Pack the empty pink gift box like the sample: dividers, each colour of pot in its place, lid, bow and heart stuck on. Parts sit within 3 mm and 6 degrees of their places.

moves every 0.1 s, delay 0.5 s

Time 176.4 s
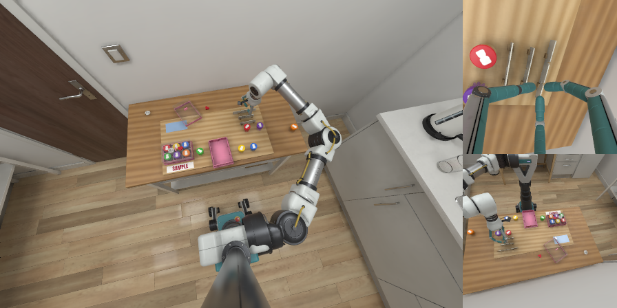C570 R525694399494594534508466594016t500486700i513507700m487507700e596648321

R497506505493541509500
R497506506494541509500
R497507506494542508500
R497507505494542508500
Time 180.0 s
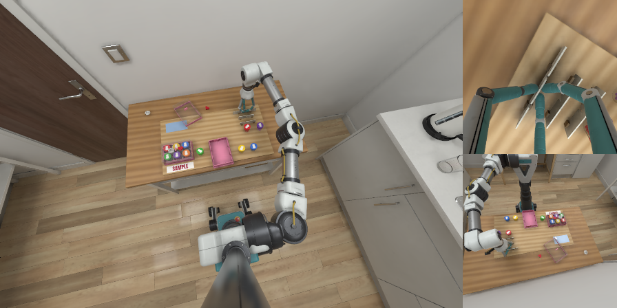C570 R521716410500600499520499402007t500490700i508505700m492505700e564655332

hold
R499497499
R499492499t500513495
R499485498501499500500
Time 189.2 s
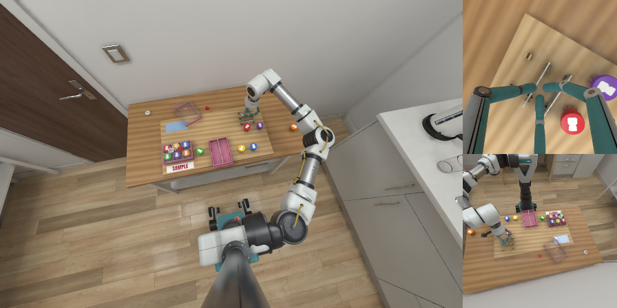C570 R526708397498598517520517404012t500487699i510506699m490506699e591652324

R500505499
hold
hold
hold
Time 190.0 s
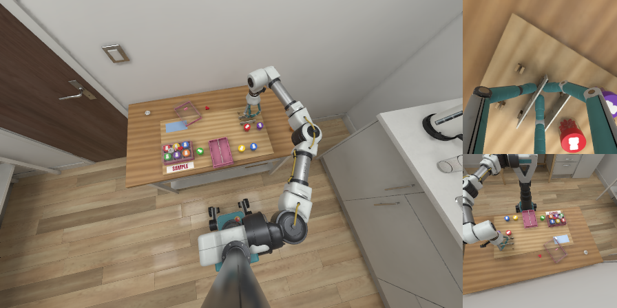C570 R529716400500600500520500402012t500487699i510506699m490506699e581654328

Rt500504500i496498500m504498500
Rt500504500i496497500m505497500
Rt500501500i500499500
Ri499499499m502498499
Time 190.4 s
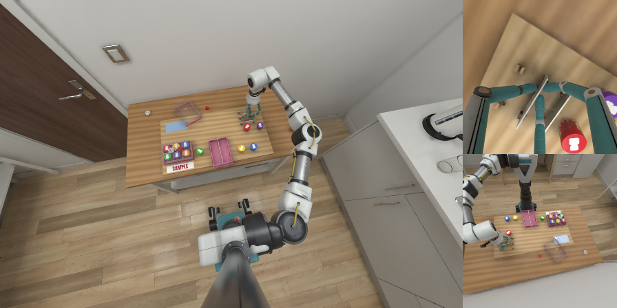C570 R529716400500600500520500402012t500487699i510506699m490506699e581654328

Rt500506497i492495496m507495496
Rt500512495i485491493m512491493
Rt500514494i483489492m516489492
Rt500513495
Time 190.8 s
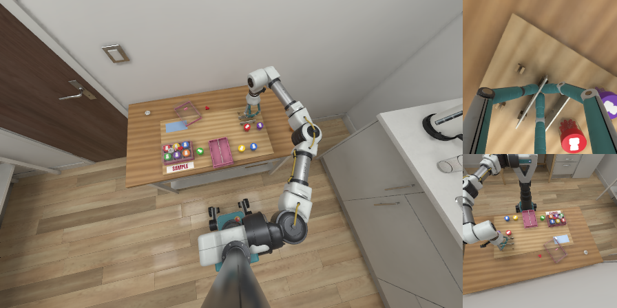C570 R529716400500600500520500402004t500491700i507505700m493505700e581654328

Ri485490493
R499493498
R499486498
R497476496
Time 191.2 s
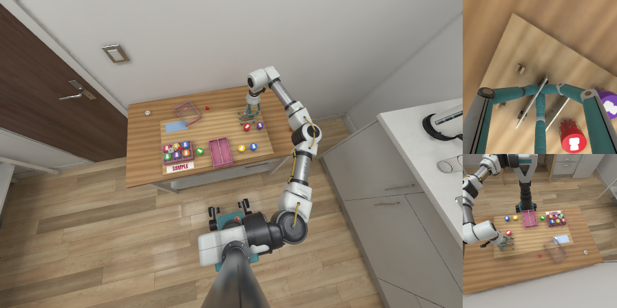C570 R529716400500600500520500402000t500493699i505504699m495504699e581654328

R494468491502500501500
R486466480506499502500
R479469467510499503500
R470477454514499504500
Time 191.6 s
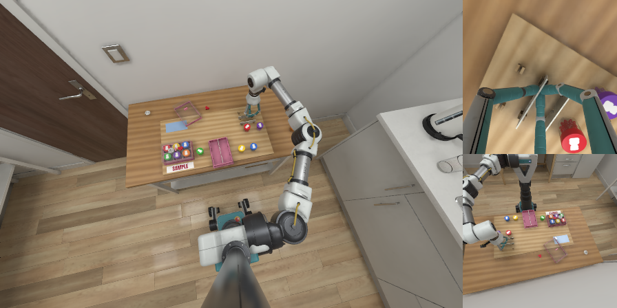C570 R529716400500600500520500402000t500493698i504503699m496504699e581654328

R464484446516499505500
R460490441515499505500
R459494440513499505500i486489493m515489492e519501490
R458496440
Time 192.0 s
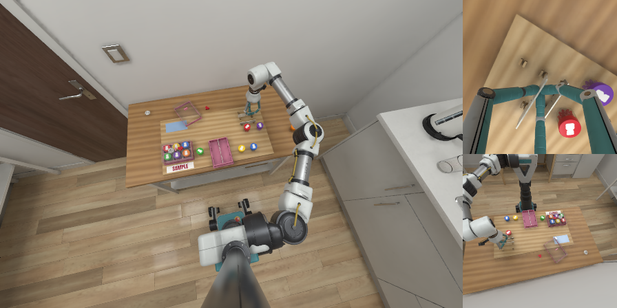C570 R528708398499600502521502402000t500493698i504503699m496503699e583651327

R457498441502499501500
R456500443495499499500
R456502445489499497500
R458503448486499496500
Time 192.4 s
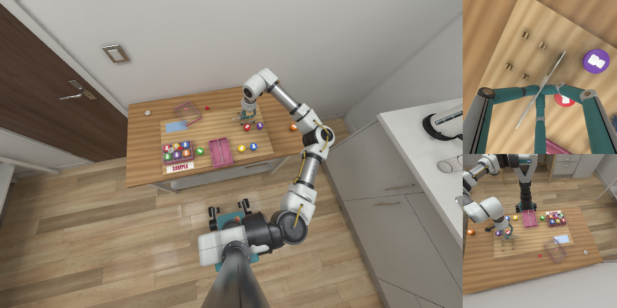C570 R518702385495598518521519404000t500493698i504503699m496503699e593651323

R460503451484499495500
R465504457485499495500m514489493
R470505463487500496500e470496510
R478507473490500497500e480494506
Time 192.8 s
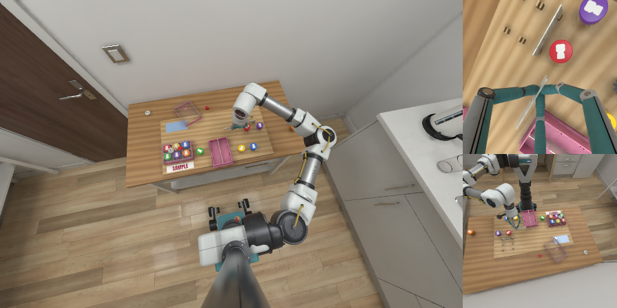C570 R504701368493597524521525406000t500493698i505503699m496503699e592650323

R486507482e489493503
R492506490496500499500e496497501
hold
hold
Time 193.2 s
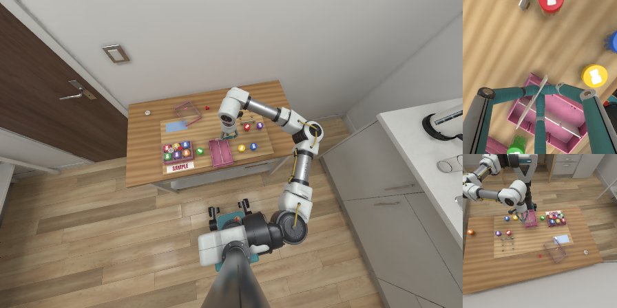C570 R493703351497600509523510403000t500493698i505503699m496503699e579650329

hold
hold
hold
Ri487488494m514488493
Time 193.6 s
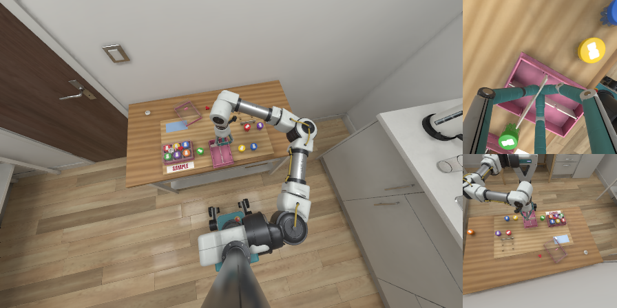C570 R488705344500600500523500403000t500493698i505503699m496503699e574648330

hold
R500499499
hold
hold
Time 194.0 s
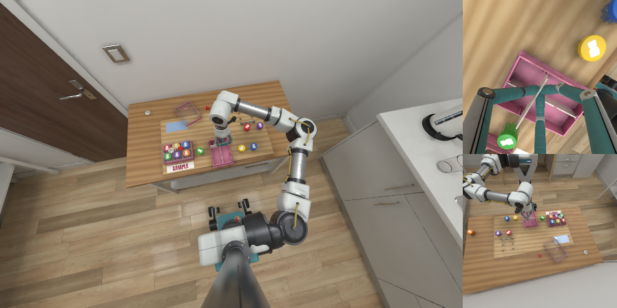C570 R487706344500600499523499403000t500493698i505503699m496503699e574648330

R499500499502500499500
R499502498504500498500
R499507498
R499512498504500498500
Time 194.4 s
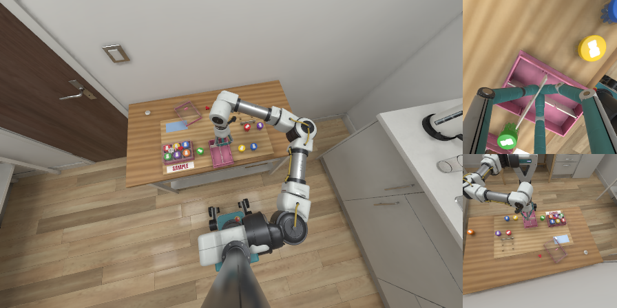C570 R487706344500600499523499403000t500492699i505502699m496503699e574648330

R499516498502500499500
R499518498
R499518498
R500517499
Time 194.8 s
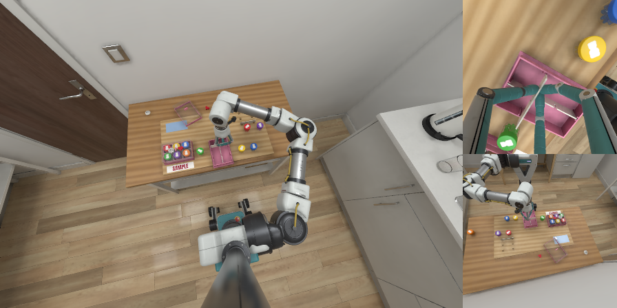C570 R487706344501600501523501403000t500492699i505502699m496502699e573648330

R501516499m512488493
Ri485492493m515491493
R500503499
hold
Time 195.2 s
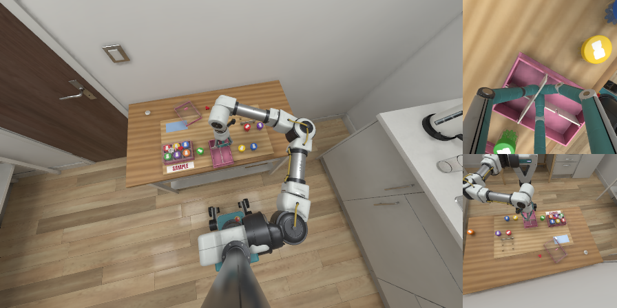C570 R487710344502600504523503403000t500492699i504502699m496503699e573649331

hold
R500501499t500507498i492495497m508495497
R500500499t500499500i500499500m500499500
R499499499500500497500i501500500m499500500
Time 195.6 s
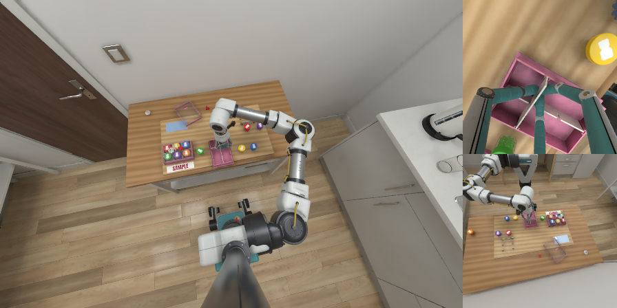C570 R487714344502600504523503403000t500492699i504502699m496502699e573651330

R498497499501500494500t500498500i501501500m499501500
R496495499501500492500t500498500i502501500m499501500e481488504
R495492498501500490500t500498500i502501500m498501500e478482504
R495491498501500489500t500498500e474480504
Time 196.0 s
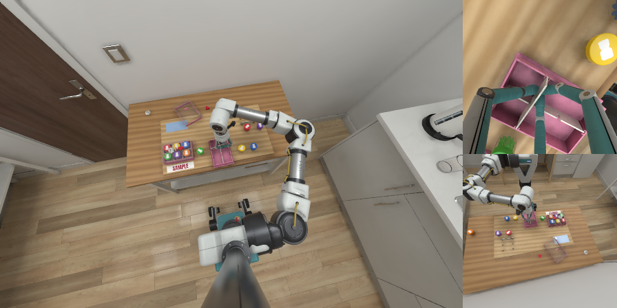C570 R487714344502600504523503403000t500492699i504503699m496503699e573651331

R495490498501500489500t500499500i503502500m496502500e474478503
R496491499501500489500i503502500e475479502
R496492499502500491500i503501500m497501500e480479500
R498494499
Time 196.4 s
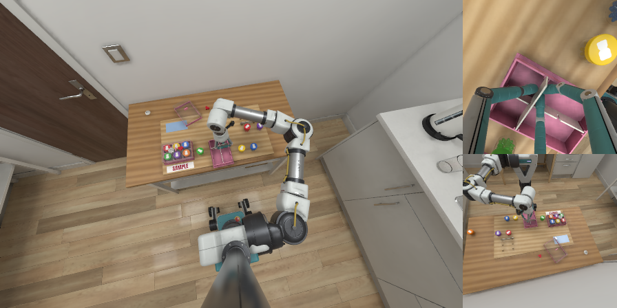C570 R487714344507600504523503403004t500489699i506504699m494504699e570650331

R499496499501500496500
hold
R499499499
hold
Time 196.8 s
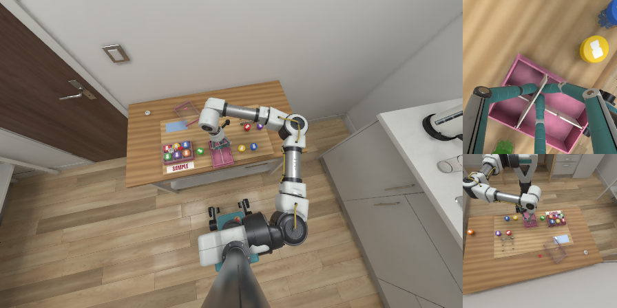C570 R487711343518598505524501403010t500488699i509506699m491506699e562643332

hold
R499499499500499500500t500501500i498499500m502499500
R499499499500498500500t500503500i496498500m504498500e502494499
R499500499e500492499
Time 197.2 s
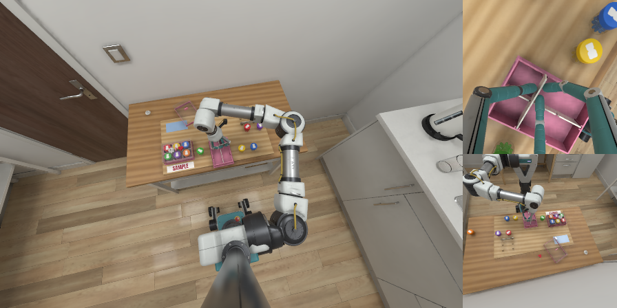C570 R487710344523597506524501403012t500488699i511506699m489506699e559640332

Rt500503500i496498500m504498500e502488498
Rt500504500i496498500m504498500
Rt500499500m504497500
Rt500499500i500499500m501499500
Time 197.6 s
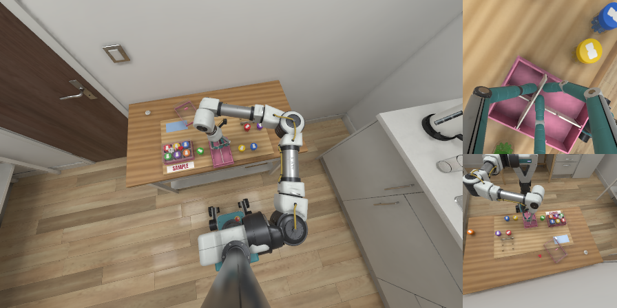C570 R487710344524597506524501403011t500488699i510506699m489506699e558639332

Rt500505498i494496497m506496497
Rt500511496i487493494m513492494
Rt500514495i483490492m517490492
R499499499500500500500m516490492
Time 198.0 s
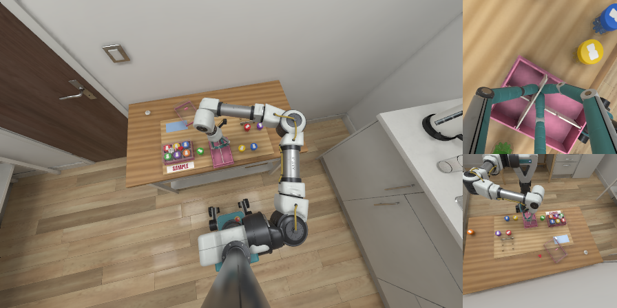C570 R487710344524597507525501403004t500491699i506504699m493504699e558636332

R500497499499500503500
R501495499498500506500
R503493499498501509500
R503492499497501511500
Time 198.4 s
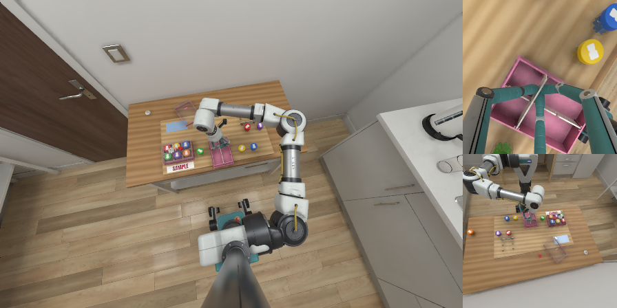C570 R487710344523597507526500403000t500491699i505503699m495503699e558636331

R503493499497501512500
R503493499497501513500
R503495500497501512500
R503495500497501510500
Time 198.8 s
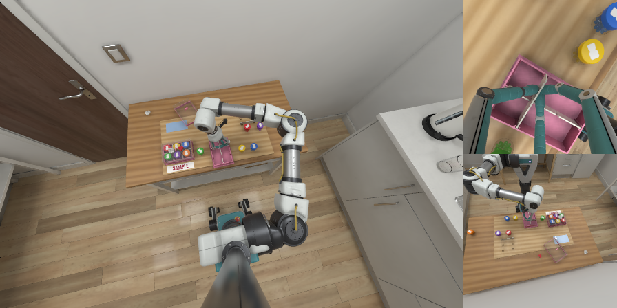C570 R487710344521598506525500403000t500492698i504503699m496503699e560636331

hold
R500497499499500504500
hold
hold
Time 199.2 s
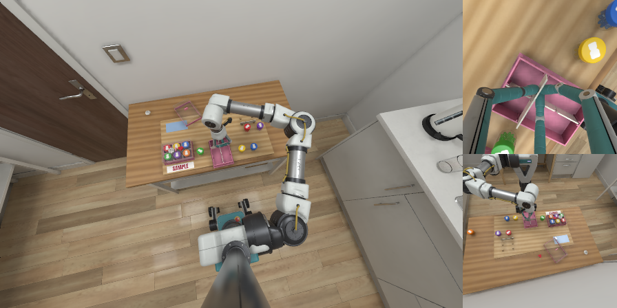C570 R487708344511599503525500403000t500492698i504503699m496503699e569638330

R499499498500500500500
hold
hold
R500500498499501501500
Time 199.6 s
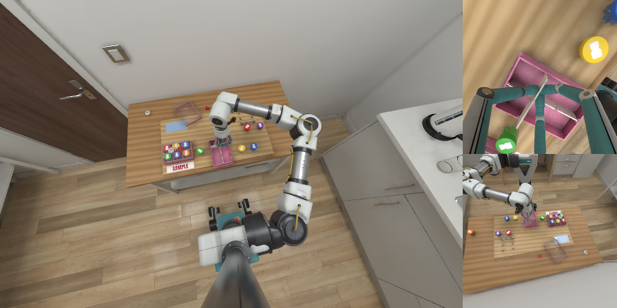C570 R487707344500600500524500403000t500492698i504503699m496503699e574640329

R500501498499501502500
R500502498498501503500
R500503498499501503500
R500503499499501502500
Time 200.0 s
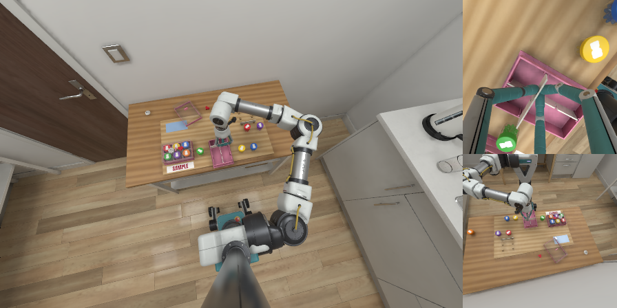C570 R487707344500600500524500403000t500492698i504503699m496503699e575640329

hold
hold
R499499499
hold
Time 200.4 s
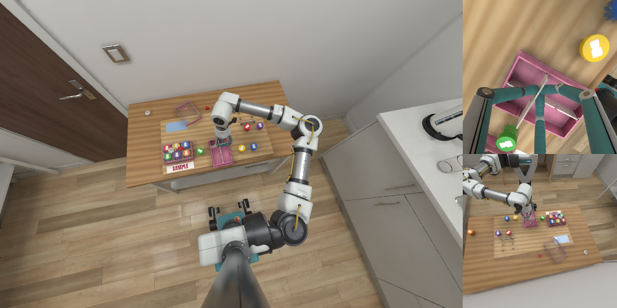C570 R487708343498600499523499403000t500492698i504503699m496503699e576641329

hold
R499500499
R499503499
R499506499
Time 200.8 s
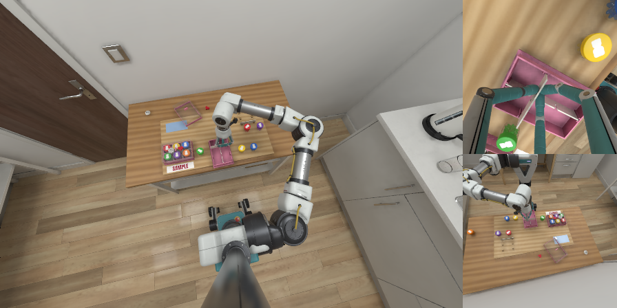C570 R487709343496600498522499403000t500492698i504503699m496503699e577642329

R500509499
R500512498
R500514498
R499514498
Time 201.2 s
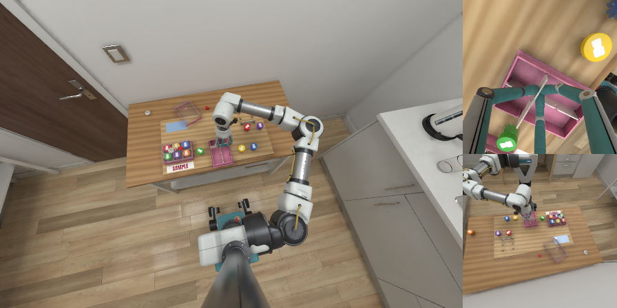C570 R487709343496600498522499403000t500492698i504503699m496503699e577642329

R499512499
R499508499
hold
hold
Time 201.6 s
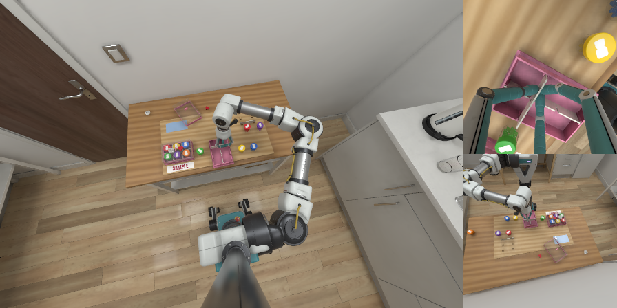C570 R487711343496600498522499403000t500492698i504503699m496503699e577643329

hold
R499499499t500509497i488493495m512493495
Rt500503499i496498498m504498498
Rt500499500i501500500m499500500
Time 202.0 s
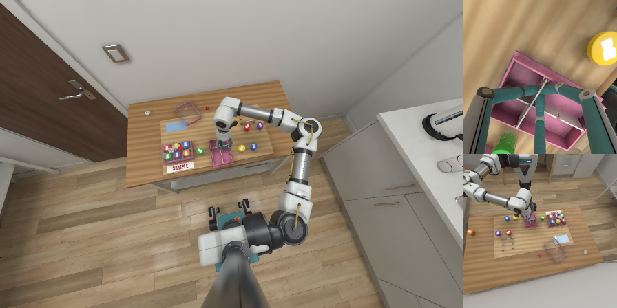C570 R487715343496600498522499403000t500492698i504503699m496503699e577645329

Rt500499500i501500500m499500500
Rt500498500i502500500m498500500
Rt500498500i502501500m498501500
hold
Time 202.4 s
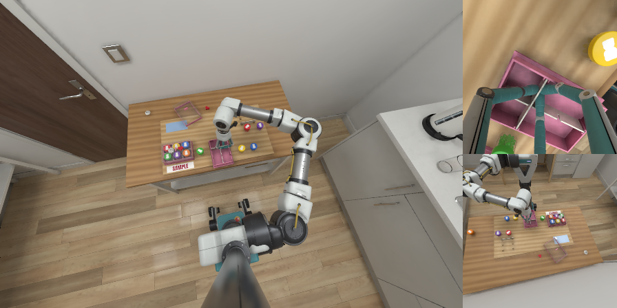C570 R487716343496600498522499403000t500492698i504503699m496503699e577646329

hold
Ri503502500m497502500
hold
Rm497501500
